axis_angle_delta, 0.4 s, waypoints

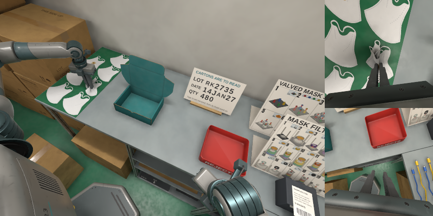R 500 -245 160, 20 15 -97, 9 -99 -14, 31. L 420 591 20, 0 0 -100, 71 -71 0, 5. Base. Camera 296 -205 750, 42 43 -80, 77 -63 7

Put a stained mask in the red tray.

right position: 0.0 0.0 0.0
left position: 0.0 -0.1 8.3; rotation: 0.23 -0.65 -0.72 0.4; gripper: 0.5
base: 0.0 0.0 0.0
